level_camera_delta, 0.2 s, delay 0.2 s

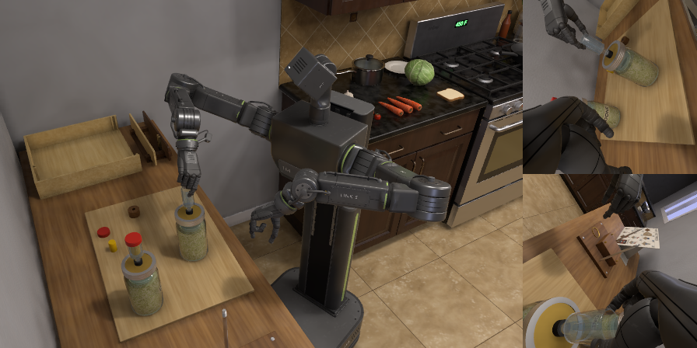R -210 832 1040, -29 94 -14, 43 0 -90, 19, tips 11 17 104, 12 60 105, 5 38 53, -9 36 47, -18 35 43. L 8 860 875, -12 95 -30, 93 0 -36, 24, tips 13 -14 104, 13 -65 106, 6 -36 62, -8 -34 55, -18 -33 50. Camera 2004, 0 60 80, 100 -1 0

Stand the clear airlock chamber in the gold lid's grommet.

R499500500500500500503t500497500i500503500m500500500r500499500l500500500 L500500500500500500499t500500500i500500500m500500500r500500499l500500500
